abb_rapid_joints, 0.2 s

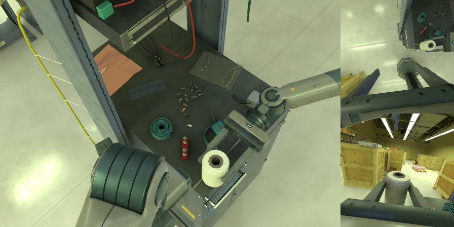R joints 69 48 -88 102 -19 34 -95, 574 -30 1149, -1 99 -17, 100 1 0, 72. L joints 129 40 -99 104 122 -98 64, 519 204 1400, 0 0 -100, 0 -100 0, 128. Torso joints 866. Camera 386 239 2001, 40 -31 -86, -71 -70 -7
T_ROB_R: MoveAbsJ [68.6,48.3,-88.4,102.2,-18.6,34.3,-95.1], vmax, fine, tool0;
T_ROB_R: g_MoveTo 72.1;
T_ROB_L: MoveAbsJ [128.7,40.0,-99.2,104.4,122.4,-98.2,64.3], vmax, fine, tool0;
T_ROB_L: g_MoveTo 128.0;
Set_torso [865.9];

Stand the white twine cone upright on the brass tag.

T_ROB_R: MoveAbsJ [67.2,47.9,-87.9,101.4,-18.6,34.7,-96.4], vmax, fine, tool0;
T_ROB_R: g_MoveTo 64.0;
